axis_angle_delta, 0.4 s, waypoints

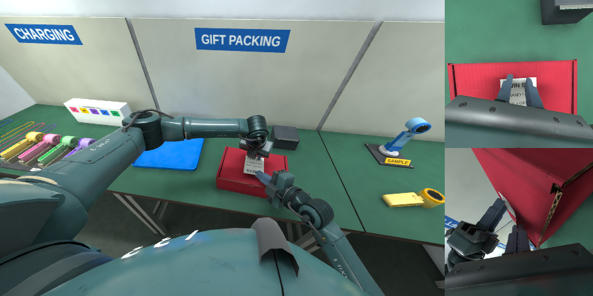R 449 -29 899, 66 67 -35, -46 -1 -89, 0. L 544 -5 895, 36 -9 -93, -22 -97 1, 26. Base. Camera 108 21 1352, 69 18 -71, 26 -97 0

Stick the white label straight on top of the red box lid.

right position: 0.0 0.0 0.0; rotation: -0.26 -0.70 0.66 0.1; gripper: 0.0
left position: 0.1 0.0 -0.4; rotation: -0.61 -0.78 -0.13 0.1
base: 0.0 0.0 0.0
